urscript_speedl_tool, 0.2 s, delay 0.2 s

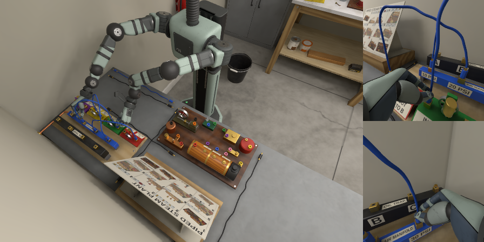R -596 868 564, 12 64 -76, -99 -2 -17, 0, tips 13 32 105, 14 46 106, 6 37 56, -8 34 50. L -402 911 538, -75 62 -23, -30 -1 95, 0, tips 13 -30 105, 14 -44 106, 5 -37 57, -9 -35 51. Base. Camera 994, -4 86 52, 100 5 0

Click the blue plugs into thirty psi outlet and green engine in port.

speedl(in_tool([-0.044, -0.007, 0.032, 0.00, 0.00, 0.00]), a=5) # right
rq_move(255) # right
set_thumb([0.000, 0.000, 0.000]) # right
set_index([0.000, 0.000, 0.000]) # right
set_middle([0.000, 0.005, -0.008]) # right
set_ring([0.000, 0.004, -0.008]) # right
speedl(in_tool([0.005, -0.003, 0.012, 0.00, 0.00, 0.00]), a=5) # left
rq_move(255) # left
set_thumb([0.000, 0.000, 0.000]) # left
set_index([0.000, 0.000, 0.000]) # left
set_middle([0.000, 0.000, 0.000]) # left
set_ring([0.000, 0.000, 0.000]) # left
set_base([0.000, 0.000, 0.00])
